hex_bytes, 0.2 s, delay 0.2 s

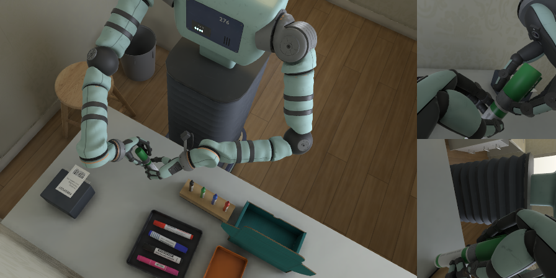R -114 1008 441, 54 81 -23, 34 4 94, 25, tips 12 19 105, 19 56 106, 4 57 106. L -97 1037 431, -74 53 42, 49 0 87, 16, tips 12 -24 105, 18 -52 106, 3 -53 105. Base. Camera 1181, 8 89 45, 100 -9 0

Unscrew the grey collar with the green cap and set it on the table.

8087FB7FC8627CFD848A47FF80080D8037D080E8008008008037FF805800800800FCC800800800800800800800800800800800800
